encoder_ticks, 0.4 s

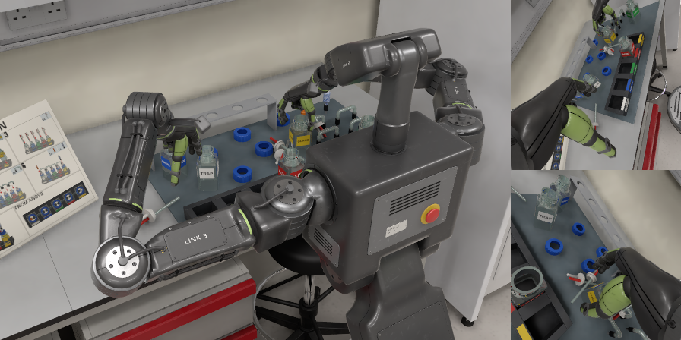R joints 84 43 -75 114 66 -75 43, 480 -90 166, -1 0 -100, 87 48 -1, 65, tips 15 7 125, 23 87 126, 7 87 126, -10 41 66, -21 39 59. L joints 107 93 -70 126 117 -83 -6, 308 308 281, -1 0 -100, -69 72 1, 96, tips 15 12 123, 24 -105 124, 6 -106 125, -10 -40 66, -21 -39 60. Torso joints 460. Base. Camera -669 663 1038, 70 -38 -60, -49 -87 -2
3006,2533,1199,3350,2804,1199,2540,65,15,7,125,23,87,126,7,87,126,-10,41,66,-21,39,59,3264,3107,1249,3485,3383,1103,1980,96,15,12,123,24,-105,124,6,-106,125,-10,-40,66,-21,-39,60,460,0,0,2048

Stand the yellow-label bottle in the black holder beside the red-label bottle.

2988,2564,1216,3205,2859,1264,2351,65,15,7,125,23,87,126,7,87,126,-10,41,66,-21,39,59,3264,3109,1249,3486,3384,1103,1978,96,15,12,123,24,-105,124,6,-106,125,-10,-40,66,-22,-39,60,460,0,0,2048
